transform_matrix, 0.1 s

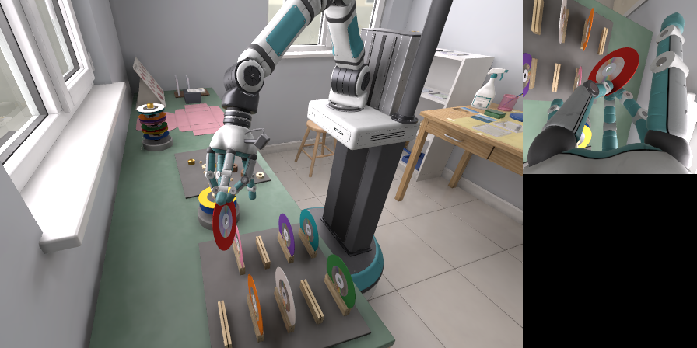R 635 412 258, 30 45 -84, 80 -60 -4, 0, tips 0 -5 146, 98 -32 141, 7 7 147, -5 6 150, -93 -30 144. Base. Camera 720 864 606, -29 -79 -54, -94 33 2
matrix: 0.522 0.798 0.302 0.635 0.659 -0.601 0.452 0.412 0.542 -0.037 -0.839 0.258; gripper: 0.000; thumb: 0.000 -0.005 0.146; index: 0.098 -0.032 0.141; middle: 0.007 0.007 0.147; ring: -0.005 0.006 0.150; little: -0.093 -0.030 0.144
base: 0.000 0.000 0.000

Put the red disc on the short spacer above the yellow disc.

matrix: 0.616 0.726 0.306 0.624 0.537 -0.671 0.511 0.381 0.576 -0.151 -0.803 0.258; thumb: 0.000 0.008 0.138; index: 0.100 -0.032 0.140; middle: -0.001 -0.002 0.139; ring: 0.006 -0.009 0.139; little: -0.091 -0.029 0.145
